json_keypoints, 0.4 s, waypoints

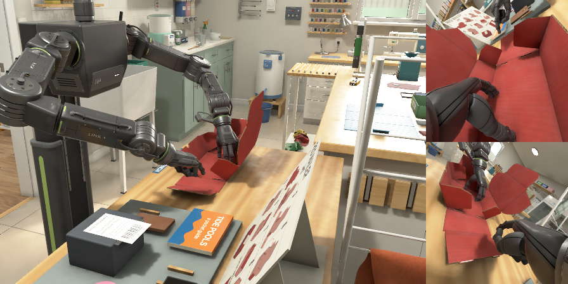R 515 -250 57, 14 16 -98, 66 72 22, 0, tips 28 65 79, 24 92 102, 4 34 54, -8 31 49, -19 31 46. L 531 36 14, 1 -1 -100, -60 80 -1, 71, tips 13 4 104, 20 -79 105, 5 -81 104, -8 -35 52, -18 -33 47. Base. Camera 879 -1169 535, -29 89 -34, 95 31 2
{"right": {"points": [497.7, -269.7, 174.4, 508.0, -257.4, 55.1, 521.1, -242.9, 59.4], "thumb": [27.7, 65.4, 78.9], "index": [24.1, 92.3, 101.9], "middle": [4.4, 34.2, 53.7], "ring": [-8.2, 31.4, 49.4], "little": [-18.7, 31.1, 45.9]}, "left": {"points": [530.7, 36.9, 133.5, 503.9, 72.2, 13.1, 558.9, -0.3, 14.0], "thumb": [12.6, 3.7, 104.3], "index": [19.6, -79.1, 105.2], "middle": [5.1, -80.7, 104.2], "ring": [-8.2, -34.6, 52.4], "little": [-18.0, -33.0, 47.3]}, "base": [0.0, 0.0, 0.000]}

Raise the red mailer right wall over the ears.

{"right": {"points": [487.4, -304.5, 172.6, 501.2, -288.1, 54.1, 513.8, -273.5, 59.2], "thumb": [27.9, 65.4, 79.4], "index": [24.2, 92.1, 101.9], "middle": [4.3, 34.2, 53.6], "ring": [-8.2, 31.6, 49.6], "little": [-18.5, 31.1, 46.3]}, "left": {"points": [530.0, 38.4, 116.9, 506.6, 68.8, -3.0, 552.5, 8.3, -3.2], "thumb": [12.4, 0.7, 104.3], "index": [19.6, -78.2, 105.5], "middle": [5.1, -79.7, 105.2], "ring": [-8.6, -34.6, 52.7], "little": [-17.6, -33.7, 47.7]}}
